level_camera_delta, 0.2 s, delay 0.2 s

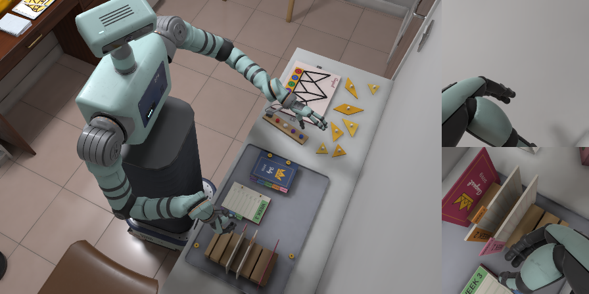R 20 1289 442, 69 57 44, -18 73 -66, 15, tips 13 25 105, 20 53 105, 6 54 105. L 321 1210 776, 53 75 -39, -61 66 44, 81, tips 13 10 103, 18 -89 104, 3 -90 105. Base. Camera 1438, -1 87 50, 100 2 0

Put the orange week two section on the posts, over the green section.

R506481465480472488499t500500500i500500500m500499500 L500500500 B500500500
